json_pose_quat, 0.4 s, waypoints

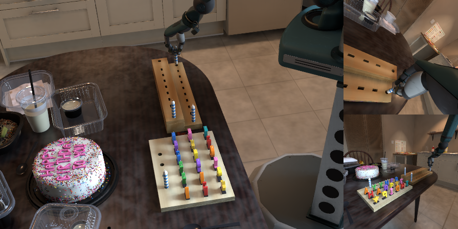R 570 93 89, 1 -4 -100, 98 21 0, 4, tips 16 37 125, 22 57 125, 4 56 126. Base. Camera -245 1369 1016, 43 -64 -63, -85 -52 -6
{"arm": {"position": [0.570, 0.093, 0.089], "rotation": [0.015, 0.630, 0.776, -0.013], "gripper": 0.004, "thumb": [0.016, 0.037, 0.125], "index": [0.022, 0.057, 0.125], "middle": [0.004, 0.056, 0.126]}, "base": [0.000, 0.000, 0.000]}

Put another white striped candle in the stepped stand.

{"arm": {"position": [0.570, 0.093, 0.072], "rotation": [0.015, 0.631, 0.776, -0.012], "gripper": 0.000, "thumb": [0.015, 0.040, 0.124], "index": [0.021, 0.055, 0.125], "middle": [0.004, 0.054, 0.126]}}
